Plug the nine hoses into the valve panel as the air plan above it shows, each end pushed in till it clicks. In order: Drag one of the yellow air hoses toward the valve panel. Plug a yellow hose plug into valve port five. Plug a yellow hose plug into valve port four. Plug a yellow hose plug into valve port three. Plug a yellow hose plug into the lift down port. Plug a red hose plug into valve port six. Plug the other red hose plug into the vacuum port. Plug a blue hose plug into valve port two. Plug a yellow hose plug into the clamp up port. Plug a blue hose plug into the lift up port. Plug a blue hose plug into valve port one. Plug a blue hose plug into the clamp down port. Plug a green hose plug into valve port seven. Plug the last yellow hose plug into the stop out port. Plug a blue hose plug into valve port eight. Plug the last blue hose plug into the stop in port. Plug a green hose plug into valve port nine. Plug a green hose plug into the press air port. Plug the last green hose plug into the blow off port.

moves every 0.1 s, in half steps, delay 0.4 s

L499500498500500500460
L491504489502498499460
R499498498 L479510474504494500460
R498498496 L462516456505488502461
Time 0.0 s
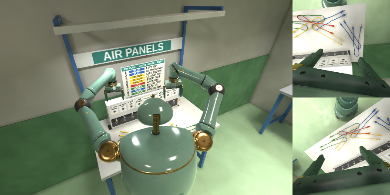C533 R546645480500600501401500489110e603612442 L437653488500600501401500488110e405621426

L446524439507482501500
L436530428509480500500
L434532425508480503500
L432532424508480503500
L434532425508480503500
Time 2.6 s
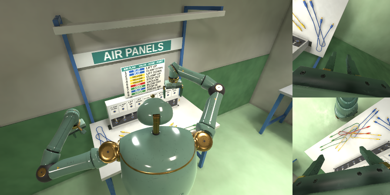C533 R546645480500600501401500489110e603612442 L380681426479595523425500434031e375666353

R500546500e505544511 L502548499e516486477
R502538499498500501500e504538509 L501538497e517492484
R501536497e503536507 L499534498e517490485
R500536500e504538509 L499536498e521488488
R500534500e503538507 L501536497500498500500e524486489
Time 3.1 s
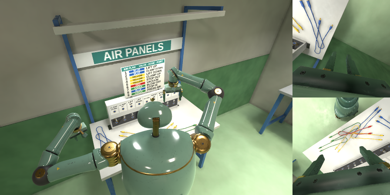C533 R546654481500600501401500488110e604619443 L379689427480595523425500434031e377660346

R501536497e504540509 L501536497e529480491
R501538497e504540509 L501536497e536470492
R501532497e503538507 L501532497e544462495
R503522497502500499500e503532505 L501522497e552460498
R503506497 L501508497502500499500e544456500
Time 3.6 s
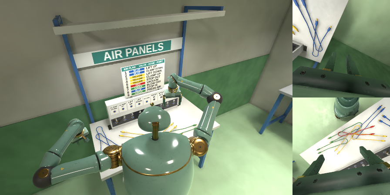C533 R546666481500600500401500489110e606630446 L379702427479595522425499434031e382657343

R500498496 Le524470500
hold
hold
hold
hold
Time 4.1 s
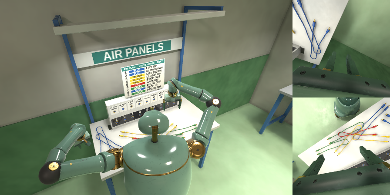C533 R546673481500600501401501489110e607639447 L380709427479595522425499434031e394647342

R500500500
R496502500499500503500
R492504502499500507500
R489506501498498510500e508510503
R485508500498498514500e505506502 L502498499
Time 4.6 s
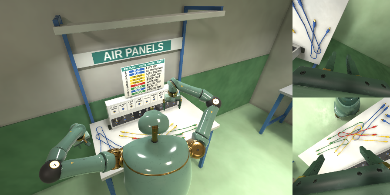C533 R546673480500600501401500488110e607639447 L380709426480595523425500434031e395645342

R478508501497500517500e508510503
R474510501495500522500e511516506
R470508501494500525500e513518505
R464506499494502529500e514522507
R457502498492504535500e517528508
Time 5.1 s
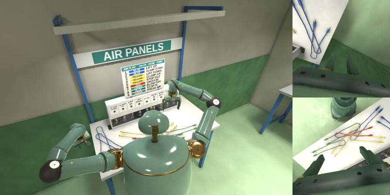C533 R544674481495600500401495488110e608640448 L380709426480595523425500434031e395645342

R455498499487506539500e518526505
R451490498484510542500e520528504
R447482500484514547500e521532503
R447472505480518551500e521534503
R450460510475524556500e524534500
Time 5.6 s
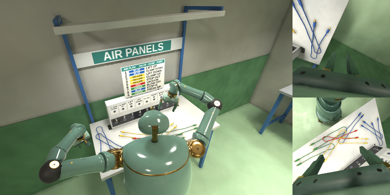C533 R535676481471596495405471489110e611646450 L380709426480595523425500434031e395645342

R455448516471528557500e526538499
R465440525466532560500e526542499
R476432538460536562500e526538495
R489428553456540562500e526542495 L500500500
R508428569451544562500e527544492
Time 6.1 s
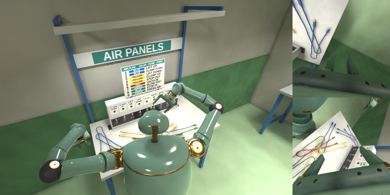C533 R520671482429569488430430511110e616654450 L380709426480595523425500434031e395645342

R528434584445548563500e527540487
R550446598440550561500e528540485
R571462611435554561500e527540483
R592484618433556560500e527540481
R613512620430558559500
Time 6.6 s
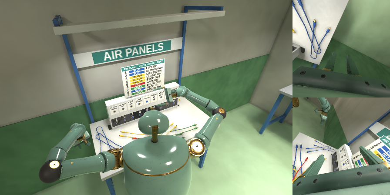C533 R514654493402521500482417552110e623664449 L380709426480595523425500434031e395645342

R632540620429560557500
R649572614424564555500e522534477
R663604601421568554500
R675632578422570551500
R679652550421570549500
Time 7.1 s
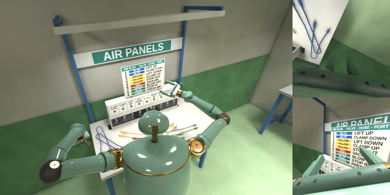C533 R533644521415480549553470579110e630674445 L380709426480595523425500434031e395646342

R673662517422570547500e517522475
R659658486425572548500e511522482
R639644467429574557500e509518485
R606612458442574564500e501514497
R574582459456574567500
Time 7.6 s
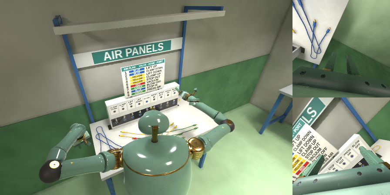C533 R581675549476509597581557515110e636682437 L380709426480595523425500434031e394645342

R548554467468570563500
R532542470472566559500e491508515
R523534468475564556500e491508515
R516530468477562550500e491506515
R510526469478558543500e490510516
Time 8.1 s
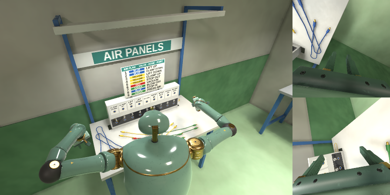C533 R615710541515562577520575437110e638687434 L380709426480595523425500434031e394645342

R505524469478554539500e491510513
R502520471478550534500e492510510
R500518471481546531500e493508510
R501514473481542526500e494506507
R499510474482538524500e494508507
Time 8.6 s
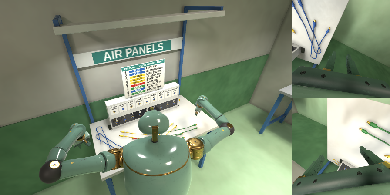C533 R621720532515585551443550434110e636689437 L380709426480595523425500434031e395645342

R496510478484532518500e494506507
R498508481485528516500e494504507
R499506483487524515500e496504506
R498506486490520511500e497504503
R497502488493518508500e497504503
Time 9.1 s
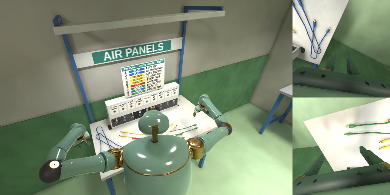C533 R621725524505595531410518461110e634691439 L380709426480595523425500434031e394645342

R498500490494514505500
R499502494495508504500
R501500497496504502500
hold
R499500498
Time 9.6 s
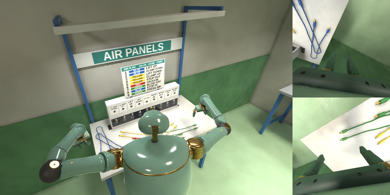C533 R620726520499598520402503482110e633692440 L380709426480595523425500434031e394645342

hold
hold
hold
B501496503
B503488509
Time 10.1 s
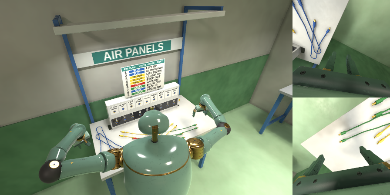C533 R620727519498599517401500486110e633692441 L380709426480595523425500434031e394645342

B505480515
B506472520
B508465526
B511459531
B513452536
B514447540
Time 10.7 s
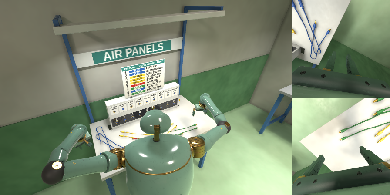C533 R621727524498598517401501483110e636692446 L383709425479595522427500432031e400645341

B515442543
B516439545
B517436547
B517435548
B518434549
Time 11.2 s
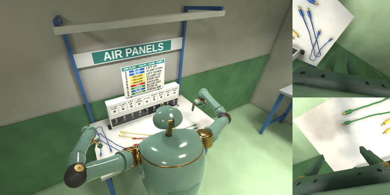C533 R623727546495599517404500471110e648692471 L400709418476595520436500423031e427645337

B518435549
B517437547
B516440545
B515444542
B513448538
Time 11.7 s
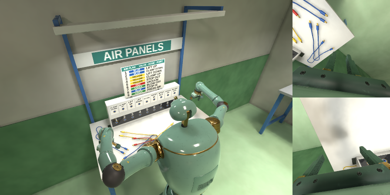C533 R622727579492599515411500454110e660692509 L425709412473595515451500413031e467645337

B512453534
B510460529
B508467524
B506475519
B504483513
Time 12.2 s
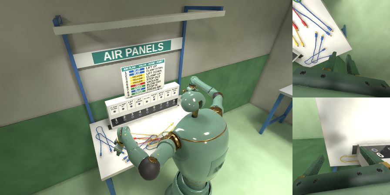C533 R615727608490599514420500439110e664692546 L450709410471595510467500406031e504645344

B502491507
hold
hold
hold
hold
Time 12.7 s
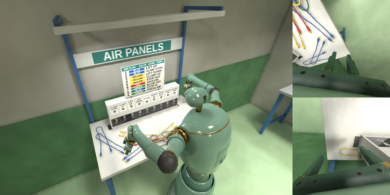C533 R610727623489599513426500433110e664692565 L462709412470595508475500403031e521645349

R498500505496508495460
R493504514490516492460
R484518527490520492460
R479536540493524494460
R478554552503520501463
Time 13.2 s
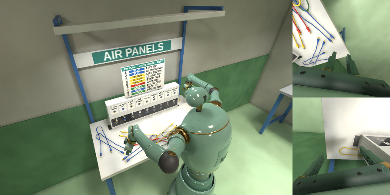C533 R610727623489599513426500433110e664692565 L462709411470595507475500403031e522645350

R474570558511516506500
R474576558516514510500
R474572554518512511500
R480556538519508509500
R487536519519504507500
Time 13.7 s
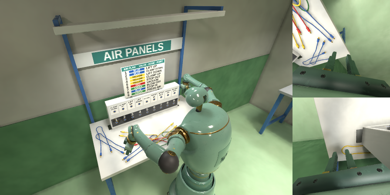C533 R605735632495600508415500447025e649693569 L462709411470595507475500403031e522645350

R494518507513502505500
hold
hold
R500498500501500502500
hold
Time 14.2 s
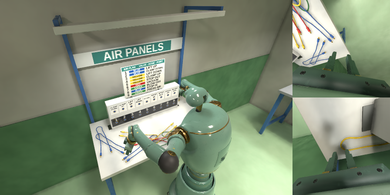C533 R600751643490597521411500455025e643701569 L462709411470595507475500403031e522645350

R500502500500500500495
R500520500
R497534499
R499534498
R499526498
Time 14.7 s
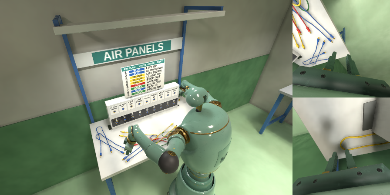C533 R599752644488596525410500455025e644702569 L462709411470595507475500403031e522645350

R502522499
R502520499
R500520500
R499520498
R499512498
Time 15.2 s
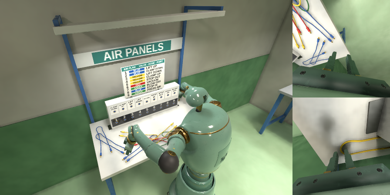C533 R599759644488596525411500455020e643705568 L462709411470595507475500403031e522645350

hold
hold
R502506499498500501480
hold
hold
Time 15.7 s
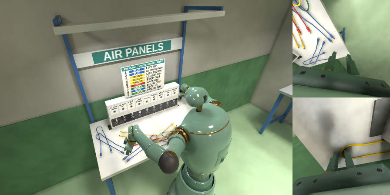C533 R599764644488596525411500455020e642707567 L462709411470595508475500403031e522645350

hold
hold
R495496498
R495488498
R499488498
hold
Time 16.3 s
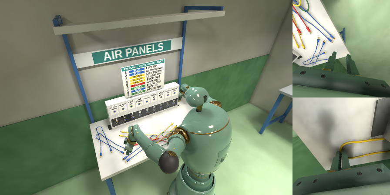C533 R600764644488596525410501455005e642707568 L463709411470595508475500403031e522645350

R502498499
hold
hold
hold
R500498500
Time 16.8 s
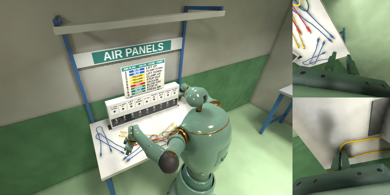C533 R599762644488596525411500455005e642706568 L462709411470595507475500403031e522645350

R500498500
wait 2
R502472499
R504444500499502498500
R511438499491510495500
R515442495486516493500
R515434484489510494500
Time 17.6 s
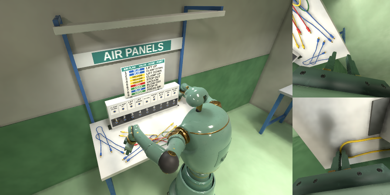C533 R599762644488596525411500455005e642706568 L462709411470595507475500403031e522645350

R515422475494502496500e526464504
R513416472497496499500
R513414470497494499500
R510416469497496499500
R511416471497496499500
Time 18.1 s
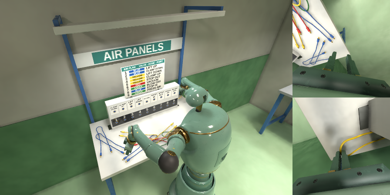C533 R602744642493598518407500463005e642699569 L462709411470595507475500403031e522645350

R511414471497494499500
R512414468499494498500
R513418466504494498500
R515422460506492499500
R519424451512488497500
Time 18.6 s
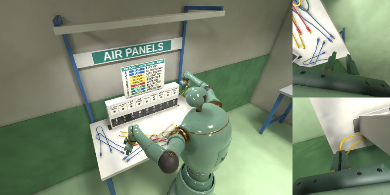C533 R605720634493598517409500459005e650690569 L462709411470595507475500403031e522645350

R524426443520484495500
R528428432527480496500
R531436424531476497500
R530442418536474497500
R527444415536470497500
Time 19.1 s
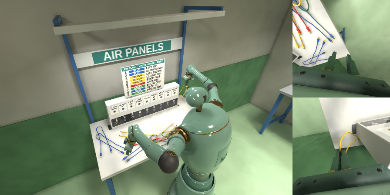C533 R608700624493597522412504453005e659681567 L462709411470595507475500403031e522645350

R515448414530460493500
R503454415524454489500
R491464423516450486500
R481474430510446482500
R473482436508446479500
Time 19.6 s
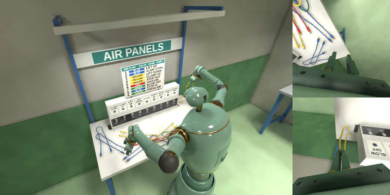C533 R616682603487585551425525439005e678679558 L462709411470595507475500403031e522645350

R466488441508448479500
R459492444508448479500
R453494445509446481500
R440496442510446484500e464480517
R429500440510446489500e456480520
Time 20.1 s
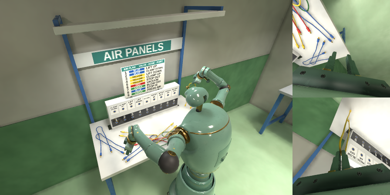C533 R611673581472580554470546416005e682676555 L462709411470595507475500403031e522645350

R415510444505450491500e446488527
R406522449499454494500e429498533
R410542453493458494500
R416562457490462492500
R428574463489466490500
